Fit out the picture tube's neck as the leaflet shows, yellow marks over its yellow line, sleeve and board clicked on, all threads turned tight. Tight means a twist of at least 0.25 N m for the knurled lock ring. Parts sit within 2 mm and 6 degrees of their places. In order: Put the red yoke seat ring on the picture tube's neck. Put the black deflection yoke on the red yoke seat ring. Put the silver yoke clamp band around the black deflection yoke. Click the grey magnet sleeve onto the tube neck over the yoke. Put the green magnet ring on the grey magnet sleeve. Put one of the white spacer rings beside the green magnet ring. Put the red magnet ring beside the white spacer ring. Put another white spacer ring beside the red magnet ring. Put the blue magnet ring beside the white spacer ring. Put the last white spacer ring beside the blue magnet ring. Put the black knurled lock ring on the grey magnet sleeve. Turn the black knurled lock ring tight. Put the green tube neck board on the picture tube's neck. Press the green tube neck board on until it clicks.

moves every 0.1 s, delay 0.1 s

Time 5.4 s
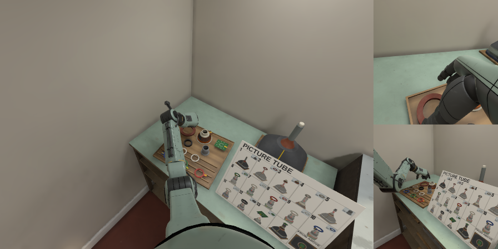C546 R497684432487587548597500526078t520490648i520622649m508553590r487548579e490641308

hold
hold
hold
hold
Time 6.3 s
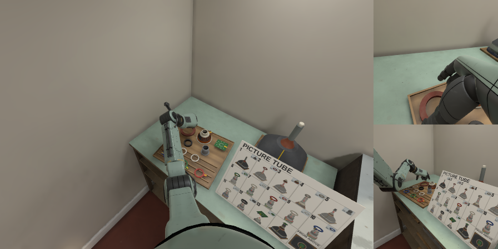C546 R497685433487587548597500526078t520490648i520622649m508553590r487548579e490641309

R502509497500501500500
R504517494
R505521494500501500500
R504519496
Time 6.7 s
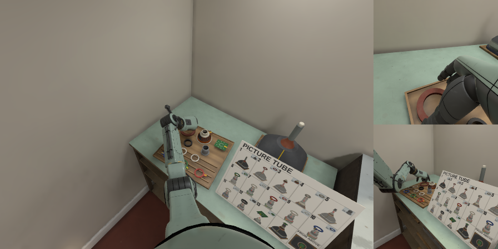C546 R498691431488587548597500525078t520490648i520622649m508553590r487548579e490642307

R503515497500501500500
R501511498
R500509499
R500508500
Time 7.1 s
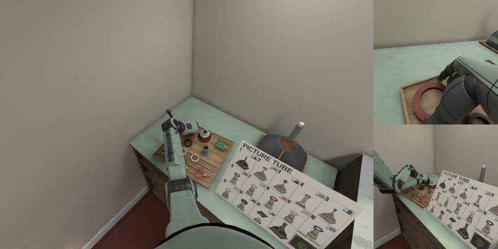C546 R499696430488587548597500524078t520490648i520622649m508553590r487548579e491643307

R500505500
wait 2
R500503500i499500500
R500504500
hold
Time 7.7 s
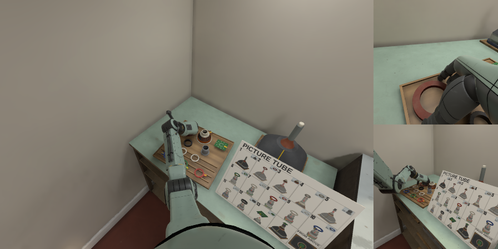C546 R499697431488586549597500524079t520490648i520623649m508553590r487548579e491643307

Rt499500500
hold
Ri499499500
Rt499503500i499495501
Rt499507500i499492501
Rt499510501i499488501
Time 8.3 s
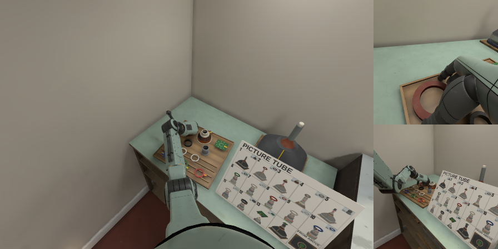C546 R499697431488586549597500524078t520490648i520621649m508553590r487548579e491643307

R500504500t499513501i500487501
Rt499508501i500493501
Rt499506500i500493500
Rt498506500
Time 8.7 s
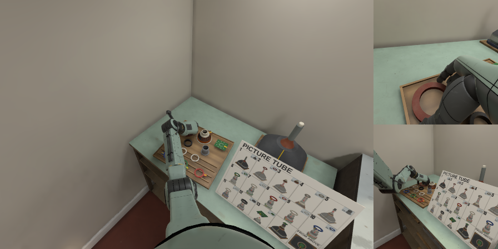C546 R499697431488586549597500524067t521497648i520613649m508553590r487548579e491643308

Rt498507500
Rt498505501i499495501
Rt498509501i499491501m500500498r500500498
Rt499513502i500487502m500500496r500500496
Rt499513501
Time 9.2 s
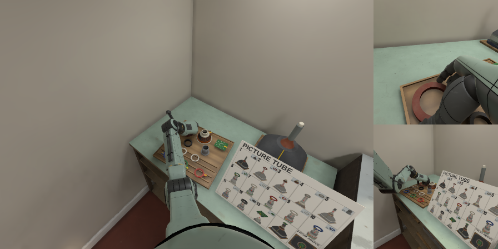C546 R499697431488586549597500524065t521498648i520613649m508553589r487548578e491643308

Rt499513501i500487501m500500496r500500496
Rm500500496r500500497
Rm500500496r500500497
Rm500500496r500501497
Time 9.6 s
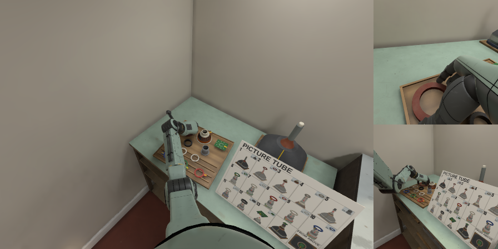C546 R499697431488586549597500524064t521499649i520612650m508553583r487549574e491643308

hold
R500504500t498513501m500500496r500501497
R500495499
R502484499m500500497r500501497
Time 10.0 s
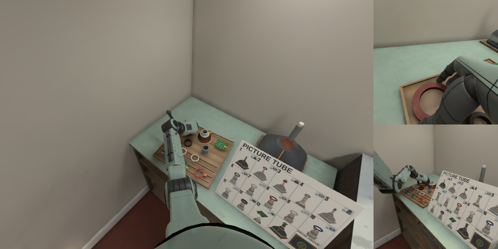C546 R499696431488587549597500524063t521499649i520611650m508553579r487550570e491643307

R514472496500497500500m500501498
R528467490500494500500
R538468486500491500500t501512501r500501499
R543470485500490500500
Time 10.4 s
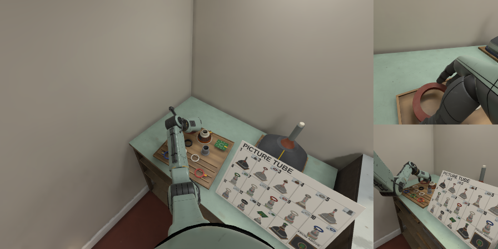C546 R507685427485587548596500530064t519499649i520611650m508554576r487551568e497648301

R545472484500490500500
R545472484500490500500t499512501i500489501
R545471484500490500500t499495499i500507499m500499513r500497512
R545472484500490500500
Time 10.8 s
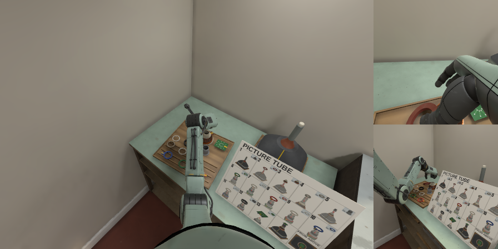C546 R526672420478587545590500544046t520511650i520600651m508554576r487551567e507651296

R529481490500493500500r500498510
R510493496
R500500500m500500501
R499500500500500500500
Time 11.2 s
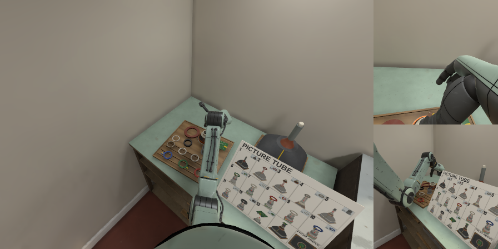C546 R536665416474587543586500551057t519504649i520608649m508553589r487548579e511651295

hold
hold
R497502502500496500500
R493504504500492500500t500496500i500504500
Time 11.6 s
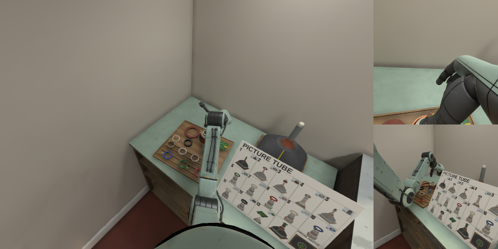C546 R535665416474587543585500552057t519504649i520608649m508553589r487548579e511651295

R490506505500488500500t500493500i500507500
R487507506500484500500t500490500i500508501
R486507506500483500500t500490500i500507501
R485507507501482500500t500493500i500505500
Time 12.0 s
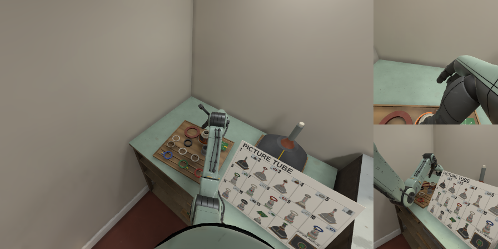C546 R530668418466587536573500568070t519495649i520617650m508553589r487548579e513651296

R485508507501482500500i500505499
R485509507500482501500i500503499
R485509507500482501500
R485508507500482500500
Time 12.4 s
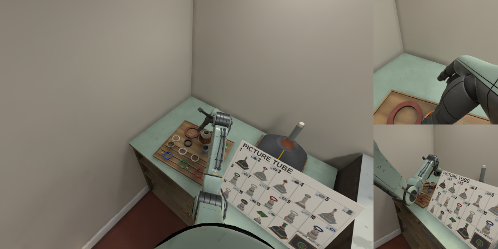C546 R523672421457587525552500586078t519490648i520622649m508553589r487548579e516648299

R484508507500482500500
R484507507500483500500
R485508507500483501500
R485508508500482501500
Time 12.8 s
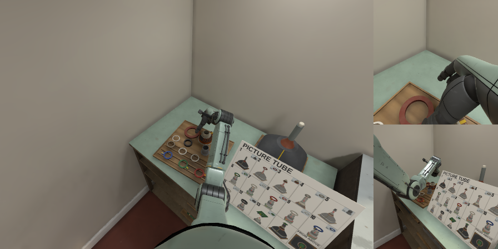C546 R516675424452587513527500596078t519490648i520622649m508553589r487548579e518643305

R485508508500482500500
R484509507500483500500
R485514506501485500500
R487519506501486500500
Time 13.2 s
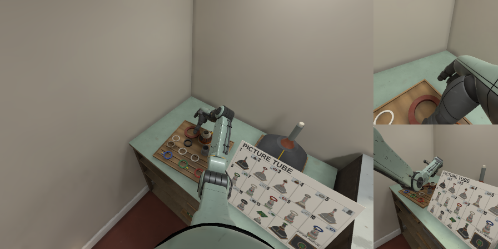C546 R509680426450587500500500600078t519490648i520622649m508553589r487548579e520635314

R492521504500490500500
R497521502500496500500
R499516500
R500506499500500500500
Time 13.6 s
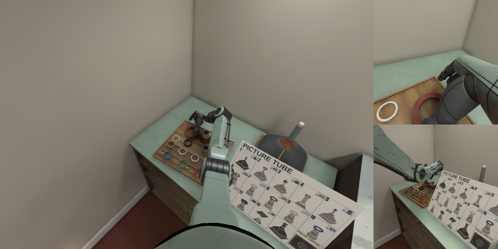C546 R506689427451587494488500599078t519490648i520622649m508553589r487548579e521629319

hold
R500500500
hold
R502506499500501500500
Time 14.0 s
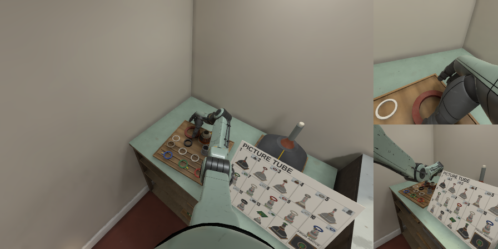C546 R506690428451587494488500599078t519490648i520622649m508553589r487548579e521629319

R504513497
R504516497500501500500
R502513499
R501510500
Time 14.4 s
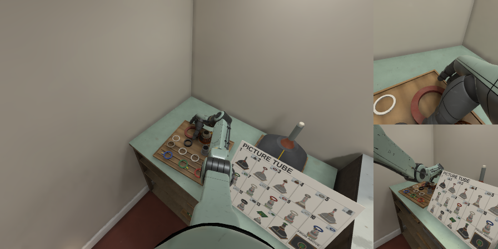C546 R507695427450587494489500599078t519490648i520622649m508553589r487548579e522628319

R500509500
R500506500
hold
hold
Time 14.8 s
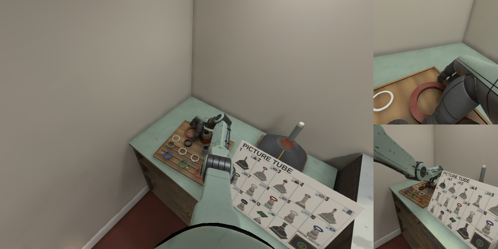C546 R507697427450587494489500599079t520489648i520622649m508553589r487548579e522627321

Rt499503501i499497501
Rt499506501i499493501
Rt499510501i499490501
Rt499511500i499487500
Ri499494500
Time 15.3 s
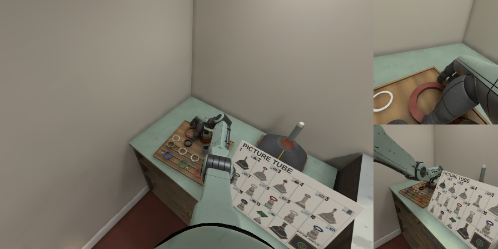C546 R507697427450587495489499599071t520494649i520618650m508553589r487548579e522627320

Rt499507499i499494500
R498506499t498508499i500496500
Rt498500501i500493501m500500499
Rt498505502i500490501m500500497r500501497
